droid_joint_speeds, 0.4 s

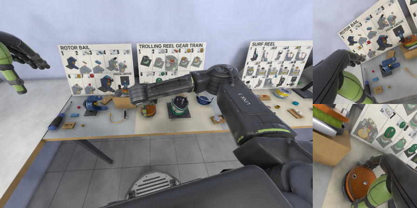R joints 88 19 -98 106 54 -99 114, 472 -51 32, -4 -2 -100, 89 -46 -2, 82, tips 14 -2 125, 24 94 126, 6 95 126, -10 43 56, -22 41 51. L joints 106 59 -59 115 86 -106 52, 417 262 328, 0 0 -100, -100 0 0, 96, tips 15 12 123, 21 -106 124, 4 -106 125, -13 -107 122, -28 -104 102. Torso joints 330. Base. Camera 99 -16 496, 64 -15 -76, -22 -98 0

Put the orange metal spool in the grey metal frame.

[0.00, 0.00, 0.00, 0.00, 0.00, 0.00, 0.00, 0.06, 0.000, -0.033, -0.003, -0.002, 0.018, 0.000, 0.000, 0.023, 0.000, 0.000, 0.000, 0.000, 0.000, 0.000, 0.000, 0.00, 0.00, 0.00, 0.00, 0.00, 0.00, 0.00, 0.00, 0.000, 0.000, 0.000, 0.000, 0.000, 0.000, 0.000, 0.000, 0.000, 0.000, 0.000, 0.000, 0.000, 0.000, 0.000, 0.000, 0.000, 0.000, 0.000]
